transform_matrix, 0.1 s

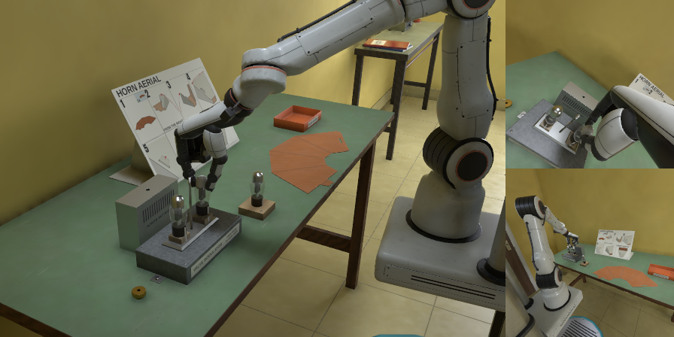R 572 247 152, 1 0 -100, 100 -9 1, 8, tips 22 44 176, 22 85 178, 9 63 93, -14 58 83, -30 58 75. Camera 99 1145 667, 33 -84 -43, -93 -37 2
matrix: 0.093 0.996 0.008 0.572 0.996 -0.093 -0.001 0.247 0.000 0.008 -1.000 0.152; gripper: 0.008; thumb: 0.022 0.044 0.176; index: 0.022 0.085 0.178; middle: 0.009 0.063 0.093; ring: -0.014 0.058 0.083; little: -0.030 0.058 0.075

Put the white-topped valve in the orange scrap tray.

matrix: 0.093 0.996 0.005 0.572 0.996 -0.093 -0.002 0.246 -0.001 0.006 -1.000 0.159; gripper: 0.000; thumb: 0.026 0.084 0.160; index: 0.030 0.043 0.159; middle: 0.009 0.064 0.089; ring: -0.014 0.059 0.080; little: -0.030 0.059 0.073
